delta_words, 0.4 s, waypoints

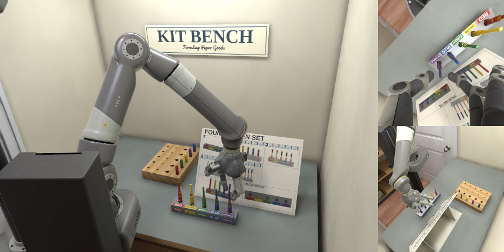R 105 733 886, -3 100 6, -43 -6 90, 32, tips 0 -29 176, 30 119 162, 0 26 178, -30 114 165. Base. Camera 875, -3 45 89, 100 6 0

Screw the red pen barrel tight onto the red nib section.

R up 12 open 1t500499500i500506494m500501500r500510493 B500500500
